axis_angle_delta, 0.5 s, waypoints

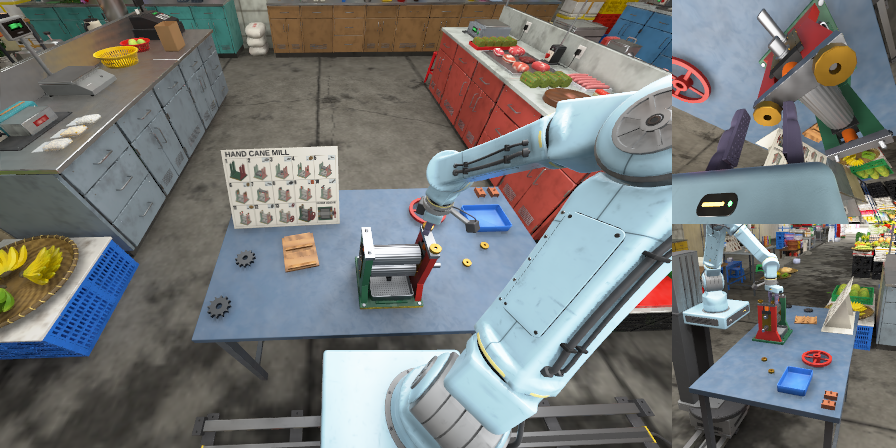R 453 -64 248, -1 -1 -100, -88 48 0, 40. Base. Head 0 49. Camera 18 185 779, 65 0 -76, 0 -100 0

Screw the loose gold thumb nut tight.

position: -0.1 -1.7 0.0; rotation: 0.00 0.01 1.00 59.5
base: 0.0 0.0 0.0
